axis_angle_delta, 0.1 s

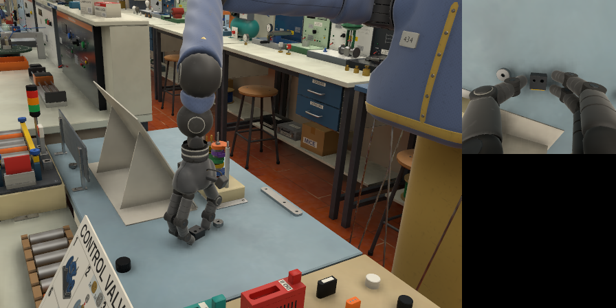R 819 -20 23, -1 0 -100, 94 35 -1, 44, tips 0 -34 176, 15 33 178, -15 32 178. Base. Camera 1208 801 567, -47 -80 -37, -87 49 3

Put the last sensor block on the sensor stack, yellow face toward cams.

position: 0.0 0.0 0.0; gripper: 3.9; thumb: 0.0 0.5 0.0; index: 0.0 -0.5 0.0; middle: 0.0 -0.4 0.0
base: 0.0 0.0 0.0
